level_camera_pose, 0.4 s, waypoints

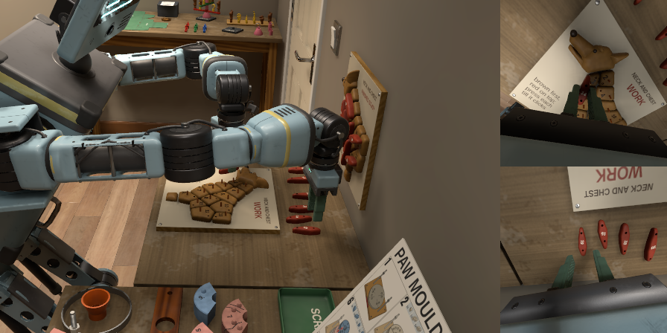R 185 633 985, 0 100 1, -17 -1 99, 36. L -19 623 1165, 0 100 0, 60 0 -80, 17. Camera 695, 3 47 88, 100 -6 0
R546658496500600501483499599036 L495656541500600500560500420017

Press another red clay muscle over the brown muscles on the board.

L495656539500600500547500412000
